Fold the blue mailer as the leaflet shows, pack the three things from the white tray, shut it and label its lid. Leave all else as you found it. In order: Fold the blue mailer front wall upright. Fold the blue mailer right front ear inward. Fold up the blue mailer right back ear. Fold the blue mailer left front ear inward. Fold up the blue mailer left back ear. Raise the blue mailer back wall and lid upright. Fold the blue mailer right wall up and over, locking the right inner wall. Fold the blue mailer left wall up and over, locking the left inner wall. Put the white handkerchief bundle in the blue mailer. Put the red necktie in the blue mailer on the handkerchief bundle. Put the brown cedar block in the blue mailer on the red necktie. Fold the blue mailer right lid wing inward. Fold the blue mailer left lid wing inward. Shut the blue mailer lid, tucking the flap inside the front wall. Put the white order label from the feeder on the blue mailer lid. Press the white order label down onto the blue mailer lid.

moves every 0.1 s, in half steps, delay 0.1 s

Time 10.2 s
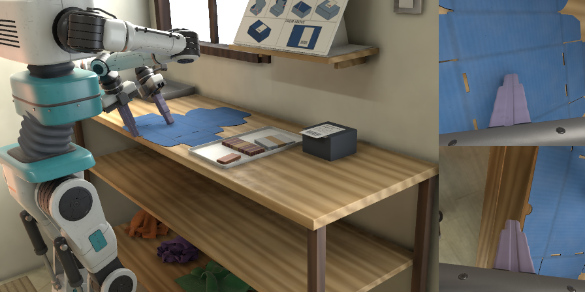C520 R422634665525595519575469558000e473555622 L448637704543585469552449432000e344581725

L494532497
L499532496
hold
hold
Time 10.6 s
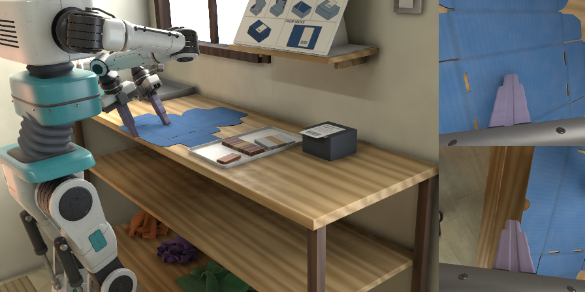C520 R422633664525595519575469558000e473554623 L445637704543585469552449432000e342581725

hold
hold
R506500503
hold
hold
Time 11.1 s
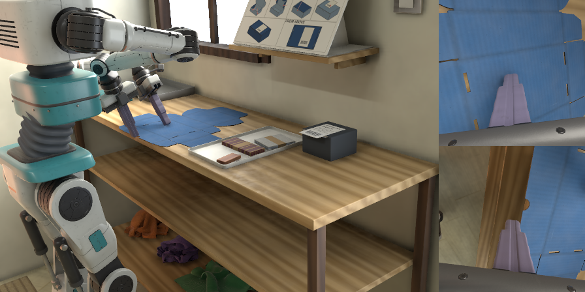C520 R422634665525595519575469558000e473554622 L445637704542585469552449432000e342581725

hold
R507524504503500497500 L496534498
R513546507504500493500 L493538498
R517544512504500493500 L489542500
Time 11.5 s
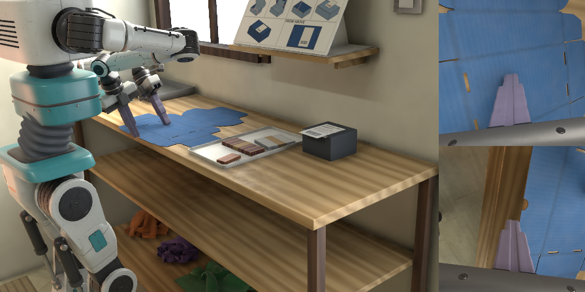C520 R423635665526595520575467558000e473555622 L445637704542585468552449432000e342581725

R518530516504498496500 L487546501
R515504513504498499500
R511480509503500503500 L486548500
R514466509504500510500
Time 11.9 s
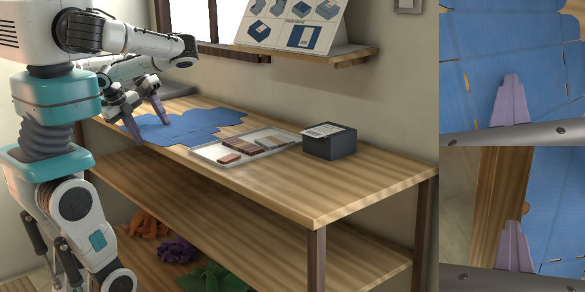C520 R425641667529593523573463557000e472558622 L445637704544584468551447432000e341582725

R517460512504500518500
R524456516501500530500
R528452523498498535500
R542458532495496532500
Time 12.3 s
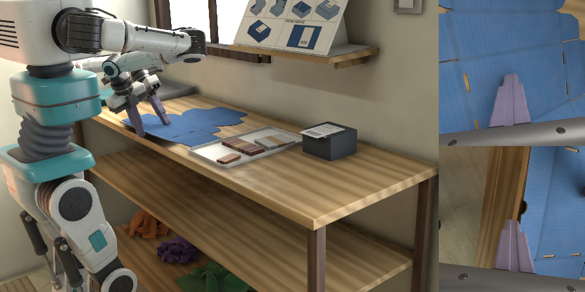C520 R427634668515596524577474558000e480553614 L445637704544584468551447432000e341582725

R554468543495498527500
R564486550498500518500e516484474
R568510551501500510500
R558532544501500504500
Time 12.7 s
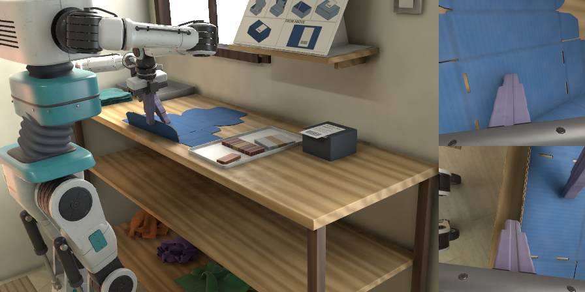C520 R436626675493598520579493560000e487548604 L445637704545584468551447432000e341582724

R546550534500500503500
R529554519
R517552509
R514550506
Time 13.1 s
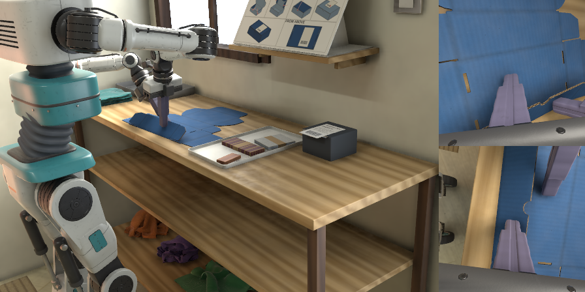C520 R444632682490597521579495561000e487551604 L445637704545584468551447432000e341582724

L486548500
hold
R508538503499502501500
R503508497497510503500
